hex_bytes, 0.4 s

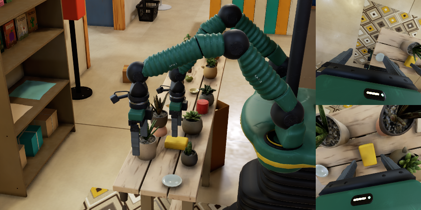R 79 973 1622, 1 100 0, 22 0 98, 86. L -64 804 1248, 0 100 0, 19 0 98, 110. Base. Camera 1065, 0 47 88, 100 0 0

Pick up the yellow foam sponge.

8057F581B80080080036B8265187F9800800800000800800800
